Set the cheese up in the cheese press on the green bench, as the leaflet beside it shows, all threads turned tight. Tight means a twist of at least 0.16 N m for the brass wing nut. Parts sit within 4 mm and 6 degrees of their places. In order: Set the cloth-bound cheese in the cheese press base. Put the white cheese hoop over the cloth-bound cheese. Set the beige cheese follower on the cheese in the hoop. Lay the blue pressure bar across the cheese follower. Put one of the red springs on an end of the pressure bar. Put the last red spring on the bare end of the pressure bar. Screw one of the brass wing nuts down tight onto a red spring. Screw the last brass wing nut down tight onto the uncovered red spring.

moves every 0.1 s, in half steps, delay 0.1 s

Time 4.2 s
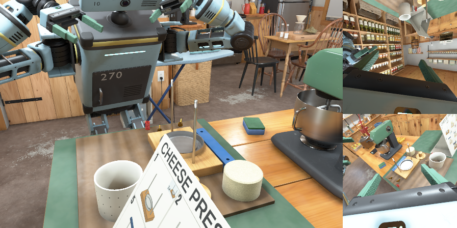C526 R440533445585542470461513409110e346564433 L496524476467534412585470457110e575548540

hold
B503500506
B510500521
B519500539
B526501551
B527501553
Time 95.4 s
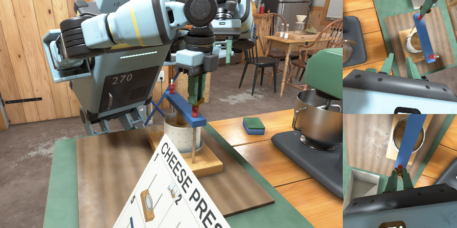C526 R515568398499600500565501576015e444533418 L538557446494587450401500513034e575547530

R500500500500566500500
R500500500498594501500
R500500500498602501500e497490504
R500500500498602501500
R500500500498602501500
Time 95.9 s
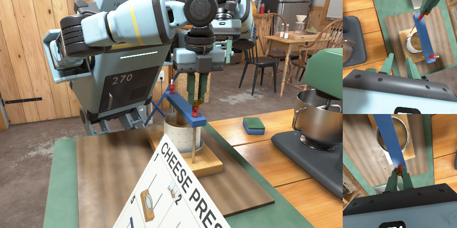C526 R515568398499600500599501515015e444532418 L538557446494587450401500513034e575547530

R500500500498602501500
R498500501498602501500
R497500499496602502500
R497500499496604502500
R498500501498604501500
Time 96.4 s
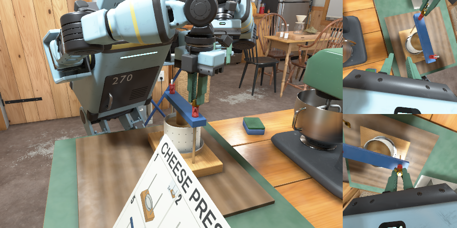C526 R516568398499600500568500426015e444530419 L538557446494587450401500513034e575547530

R498500501498602501500e496488505
R498500501498602501500
R496500502498604501500
R496500502499604503500
R496500502499602503500
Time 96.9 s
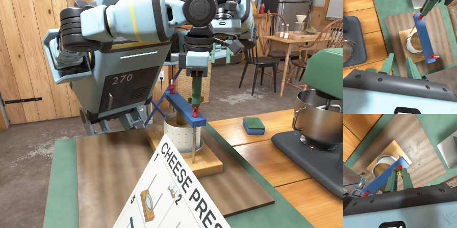C526 R516568398500600500476500403015e443528419 L538557446494587450401500513034e575547530

R496500502499602503500
R496500502499602503500
R497500504497602504500
R497500504497602504500e503484510
R497500504499590503500
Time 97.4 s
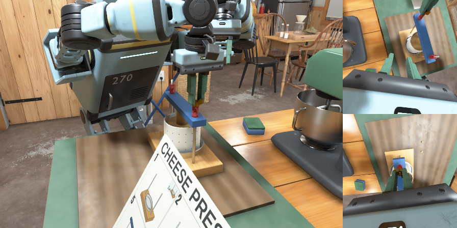C526 R516568398500600499406499466015e443526420 L538557446494587450401500513034e575547530

R497500504501568502500
R499500503500542500500
R499500503500520500500
hold
hold
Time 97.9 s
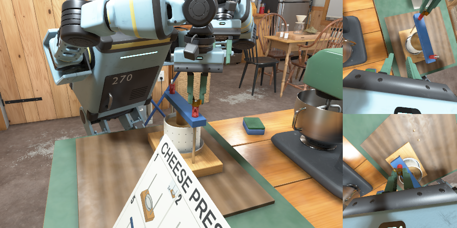C526 R515568398500600500400500505016e443524421 L538557446494587450401500513034e575547530

R498500501501508502536
hold
hold
hold
hold
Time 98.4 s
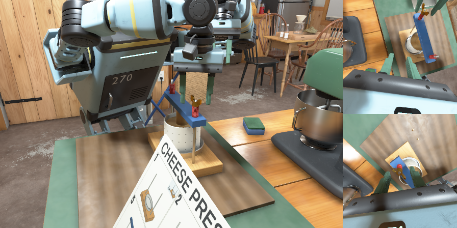C526 R515568398499600500400499508052e443524421 L538557446494587450401500513034e575547530

hold
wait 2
R500486500 L494512506503490501524
R500472500 L486528512505480502500
R491462500 L477550524513464502500
R478460498 L466572534518448504500
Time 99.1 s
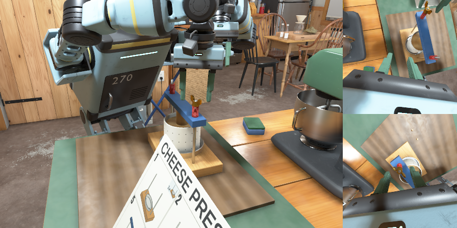C526 R515565398499600500400499509052e444523422 L536560447497588452400500506049e575547530

R451462490 L458584539521438505500
R429468482 L455588543523430505500e484488470
R431482469 L451590545523426513500e484490475
R446496459 L450590546519426519500e486514474
R472504461 L451592545518432520500e488518477
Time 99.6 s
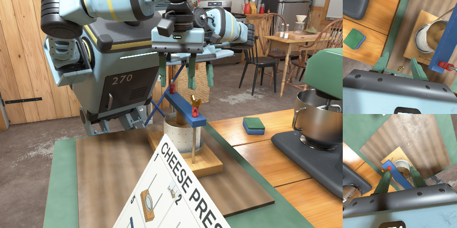C526 R502556394499600500400499509052e432518419 L524582458514596474414498448058e571547523

R489508467 L450590543515438519500e489524481
R498504483 L451584540512442518500e490538482
R500502496 L456576536511448517500e492544486
L467556527510452515500
L479536516510456515500
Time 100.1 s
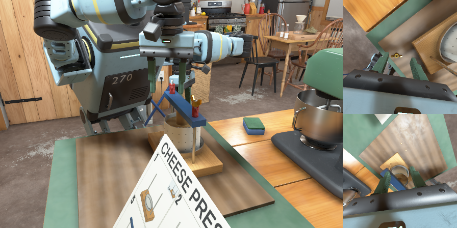C526 R498557387499600501400499509052e430520417 L511606469506600494458497409058e569556518

L489516506507472510500
L498504501
hold
hold
L501510502497504499500
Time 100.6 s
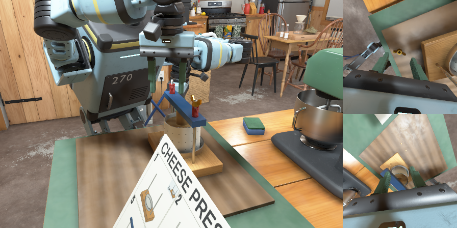C526 R498557387499600500400499509052e430520417 L508611471500600500478500402058e568560518

L501524502
L503538501500502500500
L503546501
L500538500
L500522500
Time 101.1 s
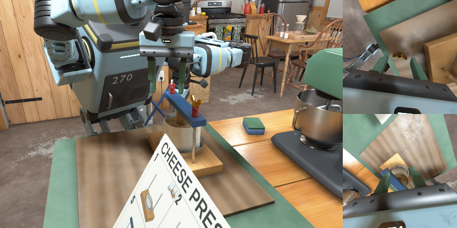C526 R498557387499600500400499509052e430520417 L508618472500600500476500403058e569565519

L500510500
hold
hold
L500500500500500500460
L500500500500500500460
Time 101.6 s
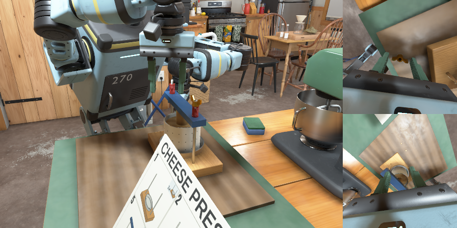C526 R498557387499600500400499509052e430520417 L508621472500600500476500403058e569567519

L500500500500500500460
L500500500500500500460
L500500500500500500490
L500500500500500500490
L500500500500500500490
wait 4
L500488500
L500472500500492500500
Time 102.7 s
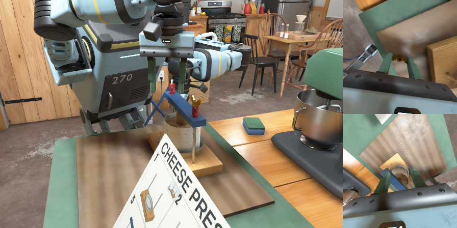C526 R498557387499600500400499509052e430520417 L508621472500600500476500403041e569567519

L504458495500458500500
L509450488500424500500e500470496
L518446479498410501500e502466499
L526446472498408501500e499468498
L531448465498408501500e500468500
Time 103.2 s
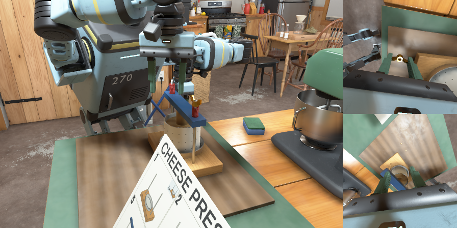C526 R498557387499600500400499509052e430520417 L511608468500600500533499406041e569560518

L532452462500410500500
L527454462500410500500
L520454466498408501500
L513450470498408501500
L509446470497406499500e482456485
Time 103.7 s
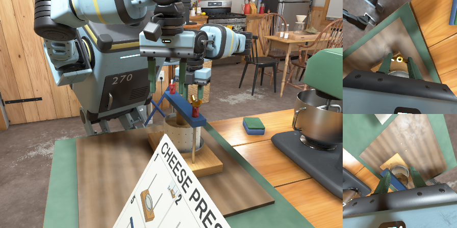C526 R498557387499600500400499509052e430520417 L519595459500600500594500465041e567553517

L500442470497406499500
L494436472498406501500
L488430474498408501500e468436483
L484428475498408501500e465422490
L477430474498406501500e462434489
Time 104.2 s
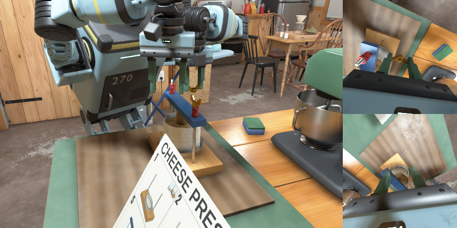C526 R498557387499600500400499509052e430520417 L518577451500600501586499551041e561539512

L471438477498406501500e459450484
L468450479498406501500e459458484
L463458479498406501500e457460484
L460470481497406499500e457466484
L459480484497408499500e461472487
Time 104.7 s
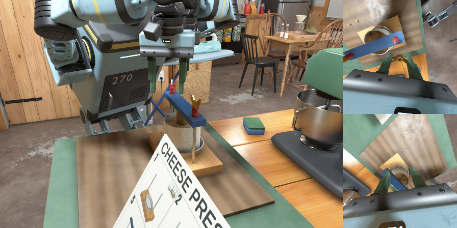C526 R498557387499600500400499509052e430520417 L509562444500600501513499599041e550524508

L463488486498424501500e466478489
R500500500 L470496491498446501500e476486493
L485500497498470501500
hold
hold
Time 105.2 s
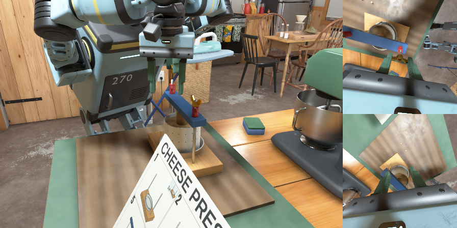C526 R498557387499600500400499509052e430520417 L502560442499600500461500592041e542520505

L500500500
L499502498
L497510499503500501500
L495520498504500503500
L495524498
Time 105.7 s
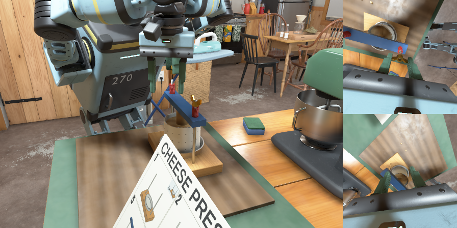C526 R498557387499600500400499509052e430520417 L501562442499600501461498592041e542520505

L497522499
L500516500
L500514500
L500514500
L500512500
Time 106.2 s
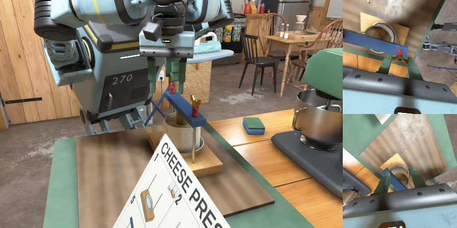C526 R498557387499600500400499509052e430520417 L501567441498600502461498592041e543523504

L500508500
hold
hold
L500502500501546502500
L500502500501592502500e506518494
L500502500501608502500
